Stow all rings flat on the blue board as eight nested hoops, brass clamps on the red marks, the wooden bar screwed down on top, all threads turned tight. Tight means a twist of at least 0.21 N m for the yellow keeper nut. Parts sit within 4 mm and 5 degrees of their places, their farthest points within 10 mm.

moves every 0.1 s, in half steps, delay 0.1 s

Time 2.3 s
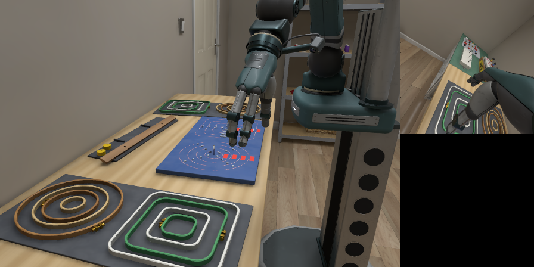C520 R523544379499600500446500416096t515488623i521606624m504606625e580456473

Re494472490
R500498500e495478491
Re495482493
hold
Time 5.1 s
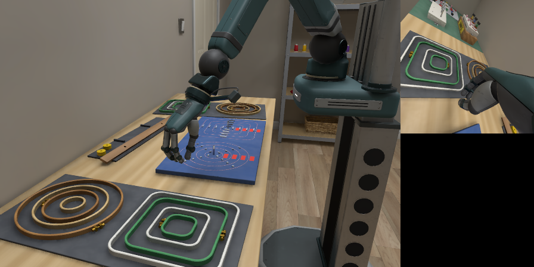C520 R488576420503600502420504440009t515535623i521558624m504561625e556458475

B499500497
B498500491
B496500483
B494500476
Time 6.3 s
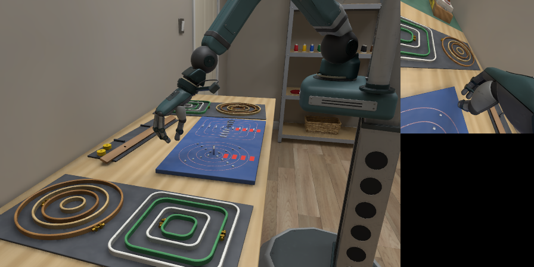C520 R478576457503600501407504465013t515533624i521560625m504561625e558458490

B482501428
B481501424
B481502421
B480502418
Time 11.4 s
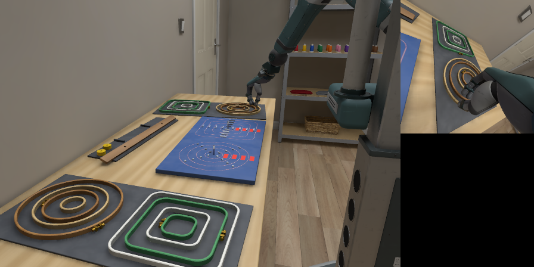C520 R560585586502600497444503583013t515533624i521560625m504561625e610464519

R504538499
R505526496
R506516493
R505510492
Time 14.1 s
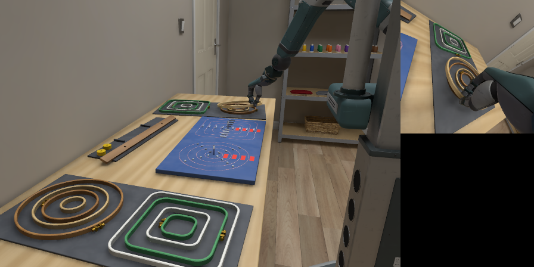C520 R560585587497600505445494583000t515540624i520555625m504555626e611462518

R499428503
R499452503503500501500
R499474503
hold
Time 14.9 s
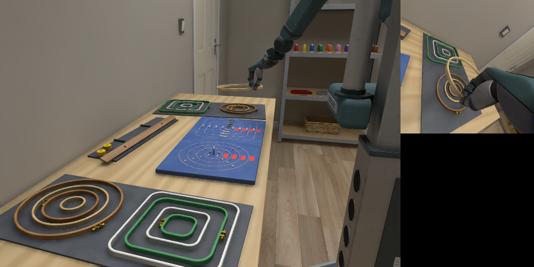C520 R559566588494599509445489583000t515540624i521555625m504555626e616453510

hold
R491498488500498500500
R480498471500494500500
R466498447500488500500
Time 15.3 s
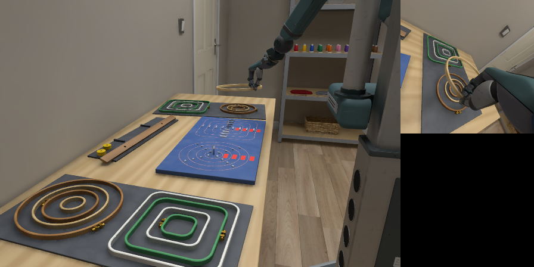C520 R559566587494599509444489582000t515540624i521555626m504555626e615453510

R456498425500484500500
R451498412500482500500
R450498404500482500500
R453498400500480500500
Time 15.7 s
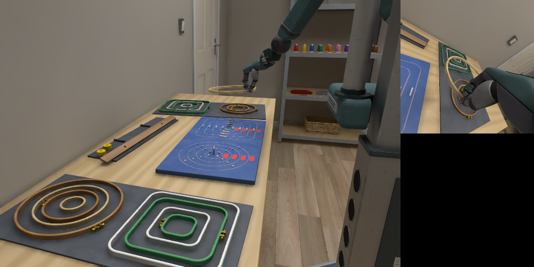C520 R552565575494599508437489577000t515540624i521555625m504555626e613450504

R456498397500480500500
R461498395498480501500
R466498395498480501500
R470498394500480500500
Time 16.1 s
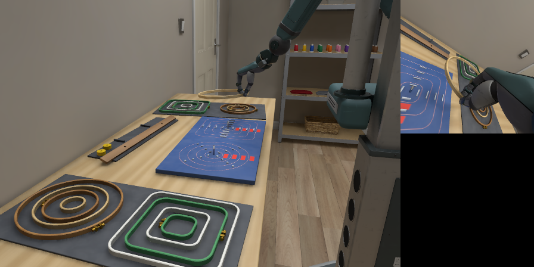C520 R543565554492599507426489567000t515540624i521555625m504555626e611446495

R475498392500478500500
R481498389500478500500
R485498388498478501500
R489498388498478501500
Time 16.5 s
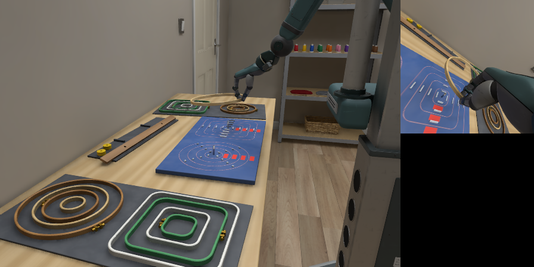C520 R538565529491599506416489553000t515540624i521555625m504555626e611443486

R495498388498478501500
R502498388500476500500
R507498390500476500500
R510496399498478501500
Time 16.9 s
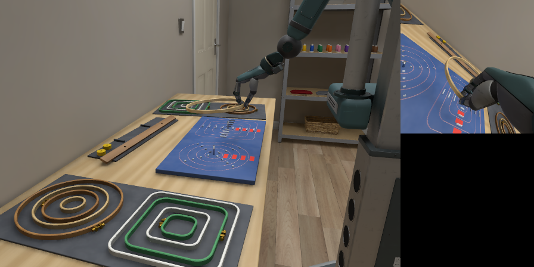C520 R537564506490599505408489538000t515540624i521555625m504555626e613440478

R515498411498482501500
R511498434498486501500
R507498457498492501500
R502500478t501514495m500492496
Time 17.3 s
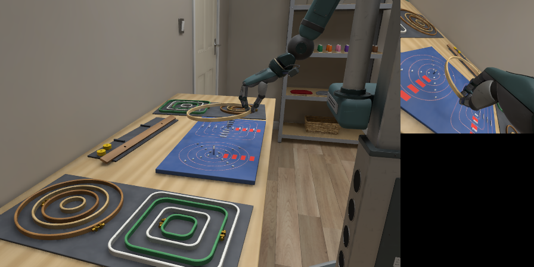C520 R540564488489599503404489525000t515540624i521555625m504555626e616438472

R501500491500498500500
hold
hold
R500500500 B499500500
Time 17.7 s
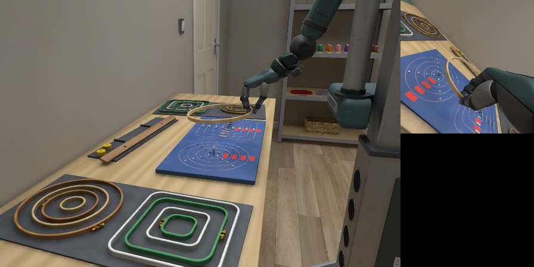C520 R541564485489599503403489523000t515540624i521555625m503555626e617438471

B491500499
B476500498
B460500497
B451500496
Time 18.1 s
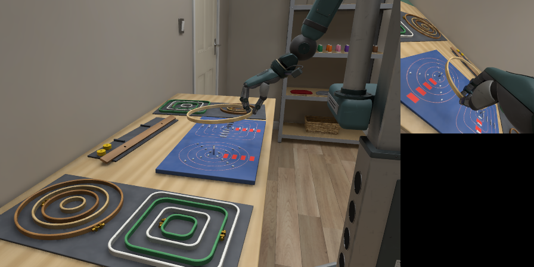C520 R540564484489599502403489524000t515540624i521555625m503555626e616438467

B450500496
B456500496
B469500497
B485500498
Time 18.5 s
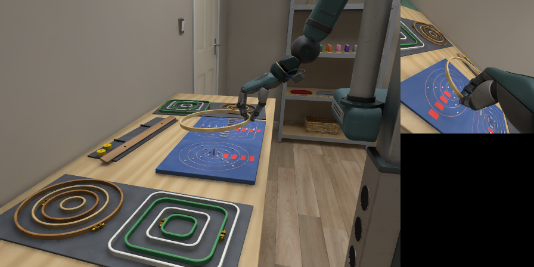C520 R535564463489599503404489525000t515540624i521555625m503555626e611438447

hold
hold
hold
hold
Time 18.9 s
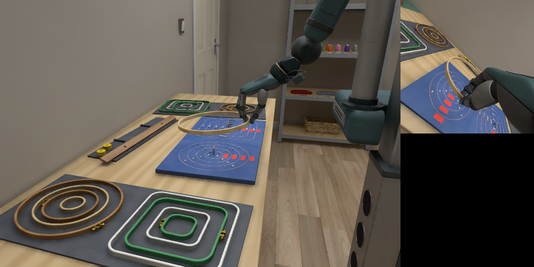C520 R534564460489599503404489525000t515540624i521555625m503555626e610438444

hold
hold
hold
hold
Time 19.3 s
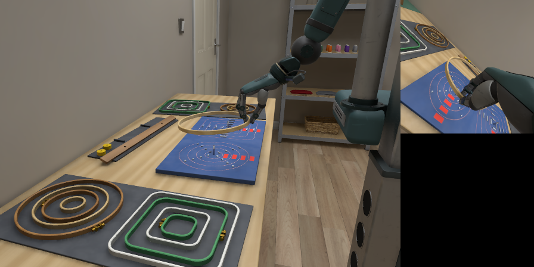C520 R534564460489599503404489525000t515540624i521555625m503555626e610438444

hold
R500512500
R500530500
R498554501
R498574501m501492495
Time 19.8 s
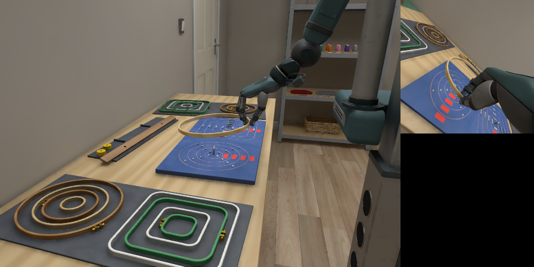C520 R534567460489599503404489525000t515540624i521555625m503555626e607439445

R497574499
R497564499499500498500
R500550500
R500540500499500496500
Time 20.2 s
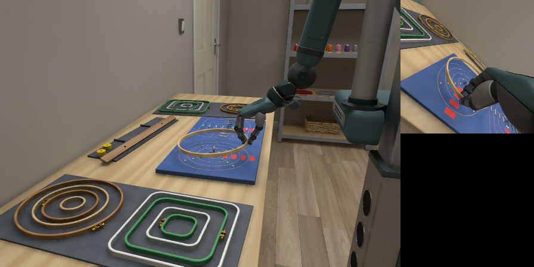C520 R534582460490599502404490525000t515540624i521555625m504555625e592448448

R502534499497500493500
R502528499496500491500
R502522499497500493500
R503516501500500494500t501511496i499492496m501494497
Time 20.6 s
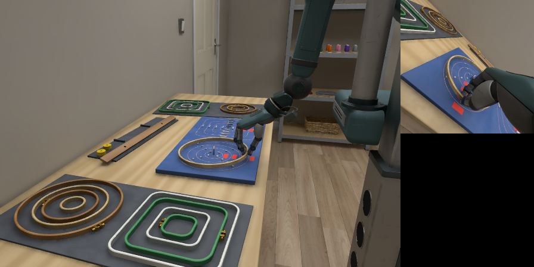C520 R534589460494600501403494525000t515540624i521555625m504555625e586453450

R501508502499500496500t500504499i500497499m500498499
R500502500499500498500t500499500i500502500m500501500
Rt500497500i500504500m500504500
Rt500495500i500505500m500505500
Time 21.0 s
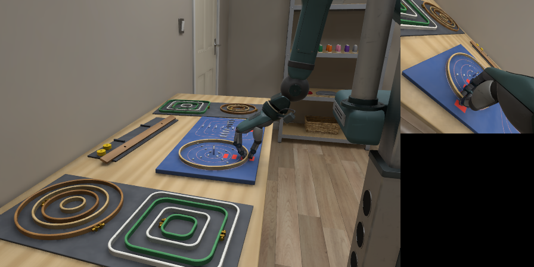C520 R534592460498600500403498526002t514539625i521555625m504555625e585454450

Rt500494499i500505500m500506500
Rt501494499i500503500m500503500
hold
R500498500t500499500
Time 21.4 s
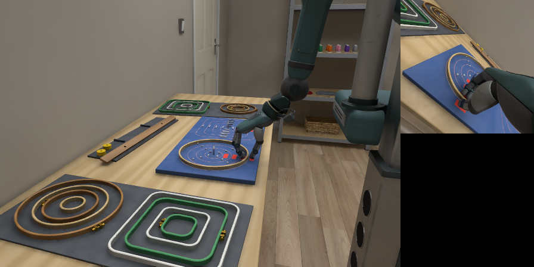C520 R534592460498600500403498525013t515533624i521561625m504561625e584454450

R500486500
R500470500
R500450500t500501500
R500438500
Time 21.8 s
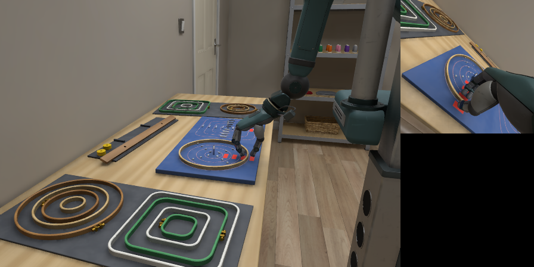C520 R534590460498600500403498525014t515532624i521561625m504561625e587452450

R502444499
R502460499
R500478500
hold
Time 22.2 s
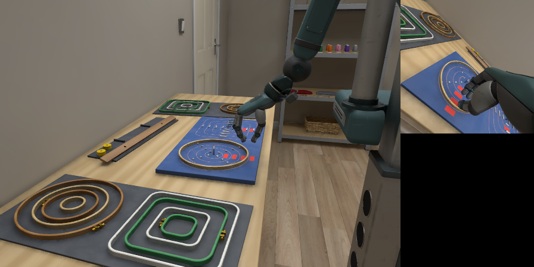C520 R534578459498600500403498525014t515532624i521561625m504561625e597444447

hold
hold
hold
R490500506
R476500511500502500500
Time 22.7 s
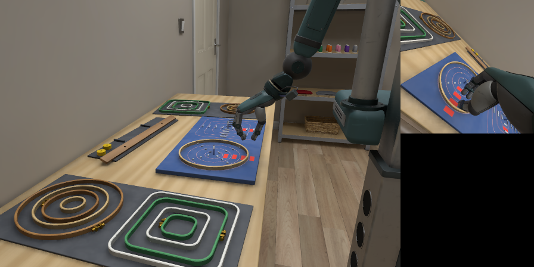C520 R534577459498600500403498525014t515532624i521561625m504561625e598444447

R456500524499502498500
R436498533499504498500
R424498542499504498500
R417498547499504498500
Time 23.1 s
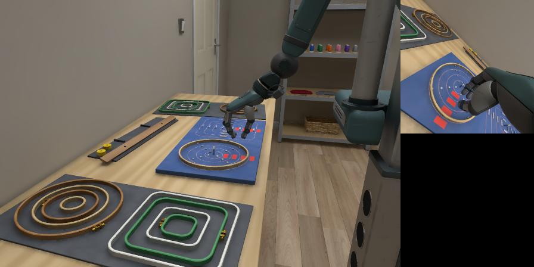C520 R525577464499600500404499527014t515532624i521561625m504561625e594446449

R415498552499504498500
R416498554500506500500
R418498555500506500500
R420498554500504500500
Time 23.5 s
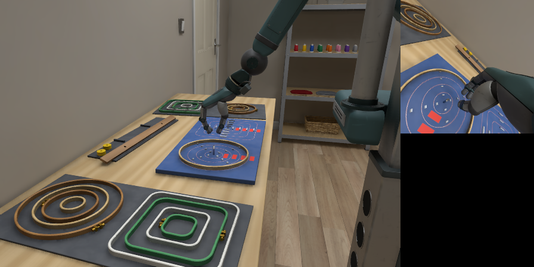C520 R507576474501600499405501531014t515532624i521561625m504561625e586453453

R419498557500504500500
R422498558499506498500
R428498558
R437498552500504500500
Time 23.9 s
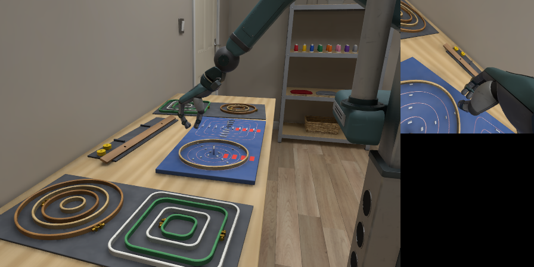C520 R490576486503600499406503534014t515532624i521561625m504561625e578463458

R455498539
R473498525501502502500
R487498511
hold
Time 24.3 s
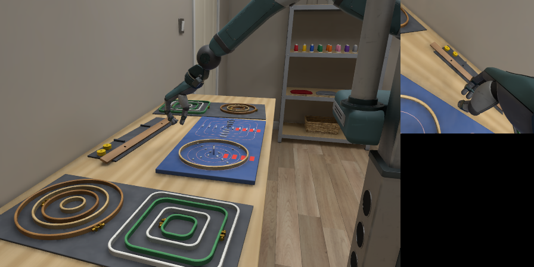C520 R480576494504600498407504536014t515532624i521561625m504561625e573472462

hold
R503498501
hold
B495500500
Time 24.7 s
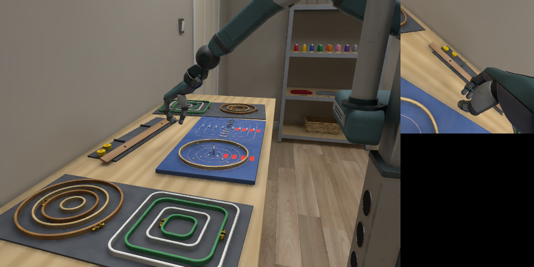C520 R479576495503600499407503536014t515532624i521561625m504561625e573472462

B487500500
B477500500
B468500500
B460500500
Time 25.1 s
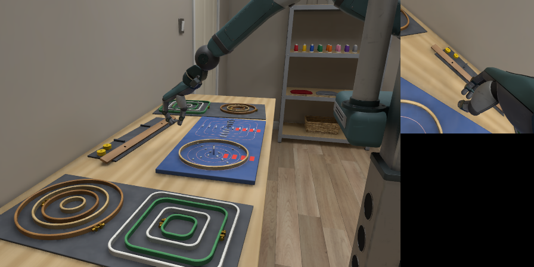C520 R477576490503600499407503536014t515532624i521561625m504561625e572472457

B452500500
B445500500
B440500500
B436500500
